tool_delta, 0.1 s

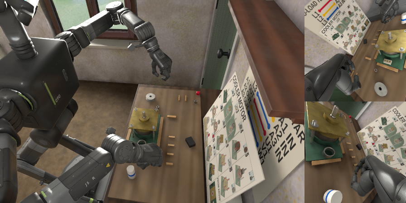R -26 680 354, 7 99 -10, 82 1 57, 3, tips 18 34 106, 18 58 108, 6 45 63, -10 42 56, -22 42 51. L 21 579 740, 0 100 0, -73 0 69, 9, tips 17 -30 106, 18 -64 108, 6 -43 74, -10 -40 66, -22 -39 60. Base. Camera 744, -2 70 71, 100 3 0

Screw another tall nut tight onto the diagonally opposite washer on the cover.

R523503483498500480497t500506497i501494496m500500500r499499501l500500500 L500500500500500500501t500500500i500499501m500500499r500500500l501500500 B500500500
